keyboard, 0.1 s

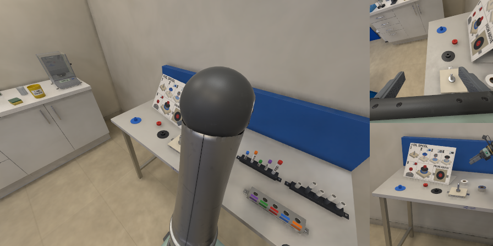R 12 400 553, -72 58 39, 58 18 79, 110. Base. Camera 668, 0 61 79, 100 0 0

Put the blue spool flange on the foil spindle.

B 25 0 -0.1
